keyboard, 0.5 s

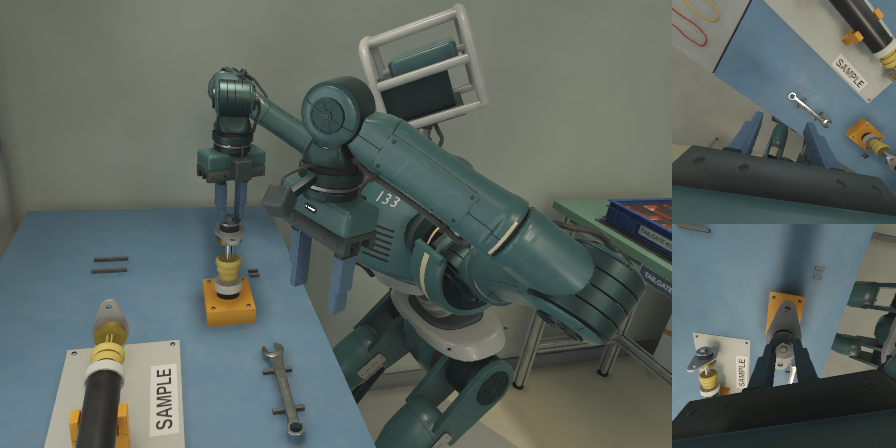R -153 398 880, -1 100 0, 78 1 62, 25. L 12 321 523, -2 100 0, -67 -1 74, 57. Base. Camera 603, 4 41 91, 99 -10 0

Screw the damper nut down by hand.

R> q48
